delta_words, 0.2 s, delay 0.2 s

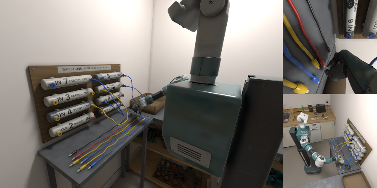R 1 478 1074, 36 73 59, -86 1 51, 0, tips 15 36 124, 16 59 125, 7 43 74, -10 40 66, -22 39 59. Base. Camera 505, 1 27 96, 100 -5 0

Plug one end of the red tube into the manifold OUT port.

R down 13 away 1 tipaway 0 close 1t500506500i501493500m500500500r500500500l500500500 B500500500
